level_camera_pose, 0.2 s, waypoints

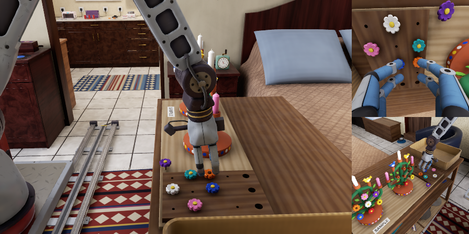R 78 420 605, 15 98 11, -1 -11 99, 31, tips 18 -24 146, 18 23 146, -18 23 146, -18 -23 146. Base. Camera 512, 0 42 91, 100 1 0
R520605401515598511499489599031t500500500i500500500m500500500r500500500 B500500500

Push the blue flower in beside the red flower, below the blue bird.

R522608396503600503497497600031
